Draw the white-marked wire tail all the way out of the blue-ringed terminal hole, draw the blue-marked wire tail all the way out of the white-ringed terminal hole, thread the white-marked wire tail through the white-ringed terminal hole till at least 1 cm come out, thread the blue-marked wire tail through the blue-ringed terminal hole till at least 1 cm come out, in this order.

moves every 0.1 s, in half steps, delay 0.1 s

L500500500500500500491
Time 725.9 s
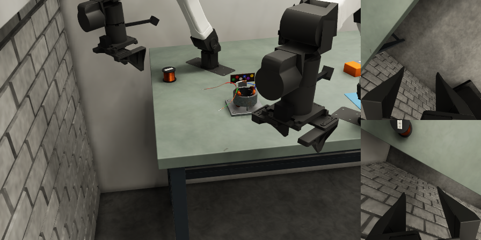C531 R459612518502600499567498426075 L557613411498600501568502427075

R510500493496494496500 L489486517498494500500
R527500480489482491500 L473466546496486498484
R544502471481472485500 L453452579496476498500
R562504462477462479500 L437442612496470498491
R580504457472456474500 L434446636496462498500
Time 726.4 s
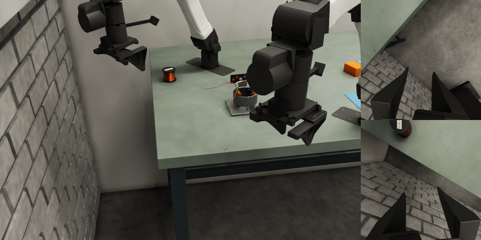C531 R462613516507600497572492431075 L551611418499600501571501430048

R585498453466452472500 L445460654498452494491
R589492453462450470500 L456466665498444492500
R593488452458450470500 L460470671498438492492
R595488454454448469500 L460476675496436496500
R599488454452448469500 L460482675496434502491
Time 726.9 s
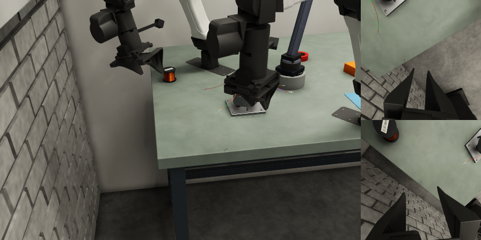C531 R477615510527595487584470454075 L539608448500600501584501446031

R600488456450450467500 L468484672494432506500
R598490458450450467500 L480484669494432506491
R594490460448454469500 L490484661494432508500
R590490465448456471500 L495486651496432508500
R584488467448460473500 L502490636496436508500
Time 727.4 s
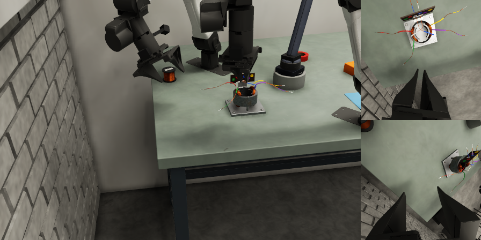C531 R493616506550584479583447484075 L537607481501600501596499471013

R578486469450464475500 L505490620496438508500
R568486472455470477500 L508490600496444508500
R561488476459474480500 L507490580497450510500
R549490479463480484500 L505488558499458510500
R539490482469484488500 L500488540499466510500
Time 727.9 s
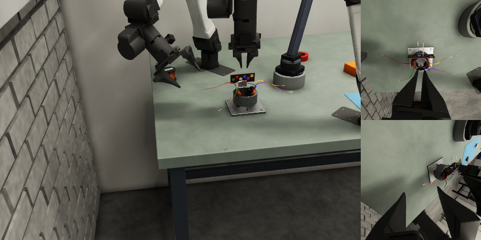C531 R504616503565571474575435508075 L540607501502600500600498496013

R529490484474488494500 L495488524
L493488512499482510500
hold
hold
hold
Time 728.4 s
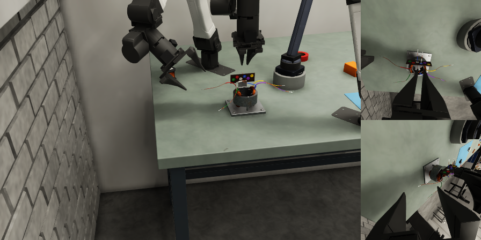C531 R506616502568568472573433515075 L540607505502600500600498506013

hold
hold
L498496494505500510500
L499502486509500510500
L499512478
L497516476511502509500
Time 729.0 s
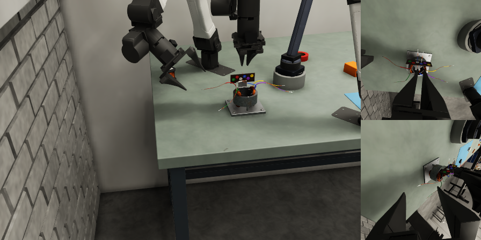C531 R506616502568568472573433515075 L541609504502600500600498507013

L491516483511502511500
L492512494511502513500
L490502503
hold
L488486507
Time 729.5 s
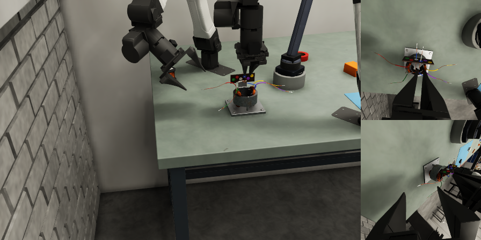C531 R506616502568568472573433515075 L542614500502600501600498508013

hold
hold
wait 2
L499504510504504504500
L501520518504506500500
L499528520504504498500
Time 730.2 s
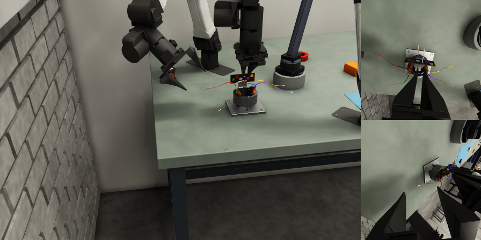C531 R506616502568568472573433515075 L541614501500600502600500507013

L497530520504500498500
L495532520
L495532518
L495530516504498498500
hold
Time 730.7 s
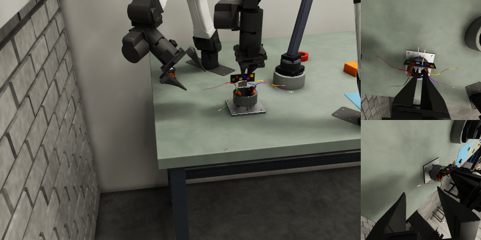C531 R506616502568567472573433515075 L541616502499600503600500506013

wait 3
L501518512
hold
hold
L504518508502508496500
L506518504500514494500
L506518502
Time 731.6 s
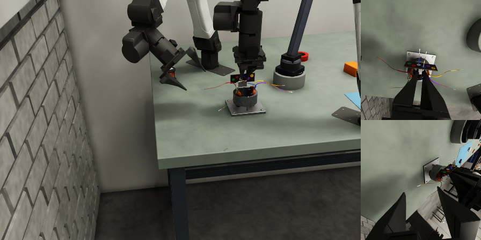C531 R507616502568567472573433515075 L540617502499600503600501507013

hold
L504514502500510496500
hold
hold
hold
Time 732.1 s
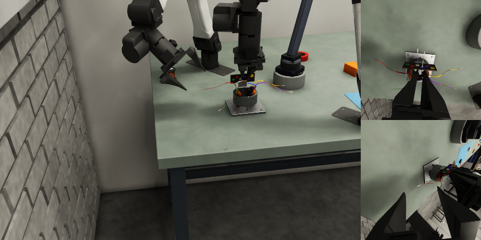C531 R507616502568567472573433515075 L541617502499600502600501502013

hold
L502512504500504496487
hold
hold
hold
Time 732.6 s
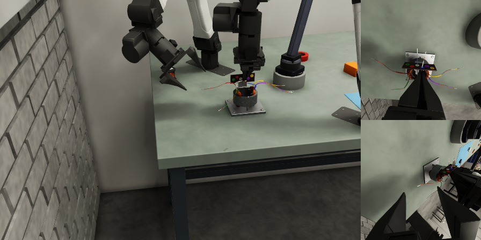C531 R507616502568567472573433515075 L541617502499600502600501502001

L500510500
L497502490500502502500
L497494478502500506500
L498492466502500508500
L499490456
L499490450
L499488450
L500490458
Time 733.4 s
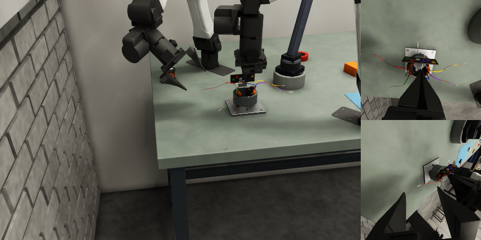C531 R507616502568567472573433515075 L541617496499600503600501503001

L502490466500504506500
L499488476500500500500
L495488482500496494500
L485486485500492494500
L473484486500492494500
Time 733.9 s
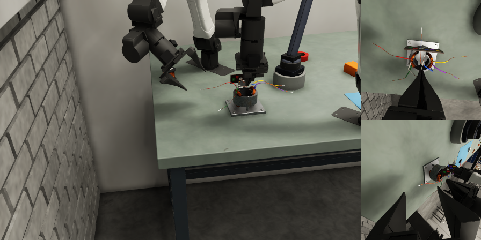C531 R507616502568567472573433515075 L540617491499600503600501504001

L467494484498492492500
L467502482495492490500
L471506482494492492500
L475506483
L485506487496494494500
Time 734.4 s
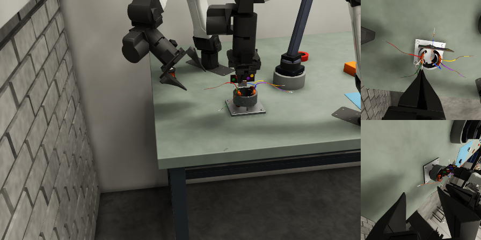C531 R507616502568567472573433515075 L534615490499600502600501506001

L491506486496494494512
hold
hold
hold
L497502490
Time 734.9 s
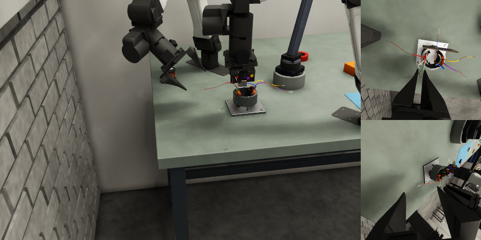C531 R507616502568567472573433516075 L533615490500600502600500507013

L500478498496496500500
L502456508496498504500
L509464523498500506500
L518480539498500506500
L529498552
L536508558
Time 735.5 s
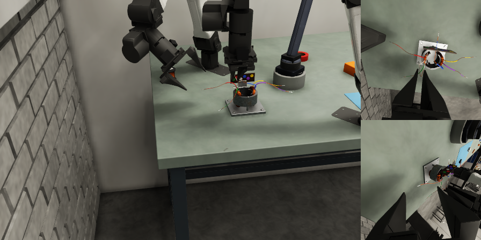C531 R507616502568567472573433516075 L533612493498600502600502506013

L525512549
L508510538
L493502522
hold
hold
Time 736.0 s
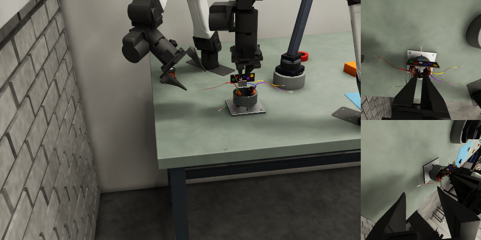C531 R507616502568567472573433516075 L539616501501600502600499505013

hold
hold
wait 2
L494494500499498510500
L494498500
L494504502
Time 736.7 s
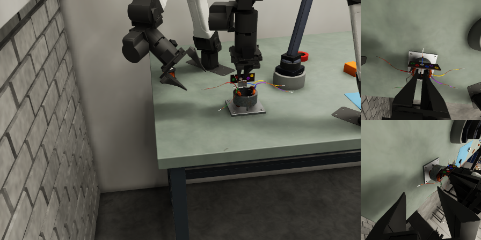C531 R507616502568567472573433516075 L538616501500600502600500506013

L494506502
L492504502
L492502502499498512500
L490498501
hold
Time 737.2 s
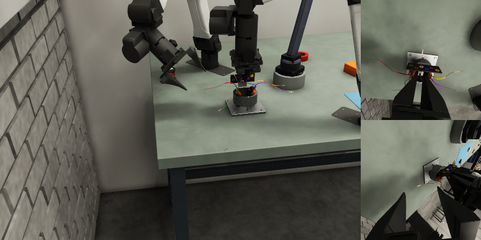C531 R507616502568567472573433516075 L539619501500600502600500507013

hold
hold
hold
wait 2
L494488500499498510487
hold
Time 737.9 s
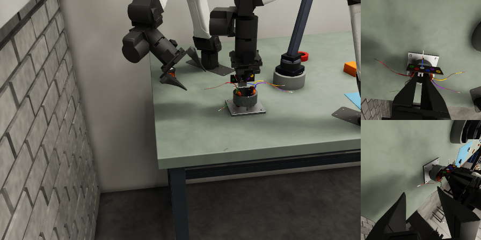C531 R507616502568567472573433516075 L538620501499600502600500507013

hold
hold
L494488492
L495488478499500510500
L496490462499502510500
L497490452
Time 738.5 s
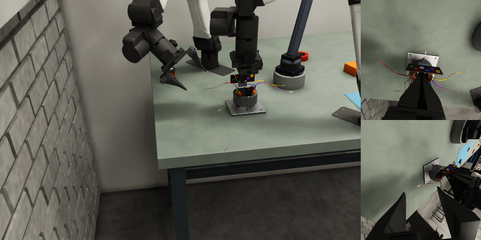C531 R507616502568567472573433516075 L538620500499600502600501507001

L499490444
L503490442
L505490448
L503490456
L512486469496504504500
